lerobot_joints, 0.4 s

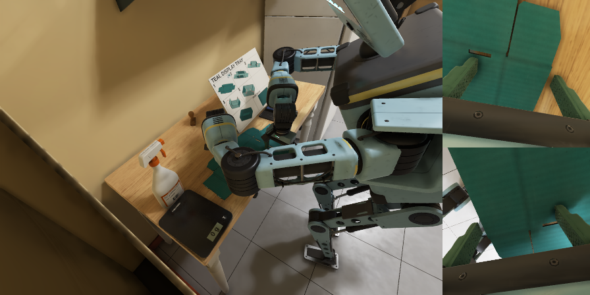R joints 117 4 -103 111 -100 81 38, 343 46 12, 4 -2 -100, 94 -32 4, 103. L joints 111 29 -92 85 84 -84 -53, 560 151 13, -2 1 -100, 94 -33 -2, 103. Torso joints 361. Base. Camera 247 677 658, 37 -62 -69, -90 -41 -12
{"right_j1.pos": 116.6, "right_j2.pos": 3.7, "right_j3.pos": -103.2, "right_j4.pos": 111.0, "right_j5.pos": -100.0, "right_j6.pos": 80.5, "right_j7.pos": 37.8, "right_grip.pos": 94, "left_j1.pos": 111.4, "left_j2.pos": 28.9, "left_j3.pos": -92.4, "left_j4.pos": 84.7, "left_j5.pos": 83.6, "left_j6.pos": -84.0, "left_j7.pos": -52.8, "left_grip.pos": 93, "t1.pos": 360.8, "forward.pos": 0.0, "left.pos": 0.0, "turn_left.pos": 0.0}

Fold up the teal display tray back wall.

{"right_j1.pos": 115.7, "right_j2.pos": 4.2, "right_j3.pos": -103.9, "right_j4.pos": 109.9, "right_j5.pos": -100.5, "right_j6.pos": 79.5, "right_j7.pos": 36.5, "right_grip.pos": 86, "left_j1.pos": 110.4, "left_j2.pos": 29.0, "left_j3.pos": -92.9, "left_j4.pos": 85.0, "left_j5.pos": 83.2, "left_j6.pos": -83.5, "left_j7.pos": -52.5, "left_grip.pos": 86, "t1.pos": 359.5, "forward.pos": 0.2, "left.pos": 0.0, "turn_left.pos": 0.0}
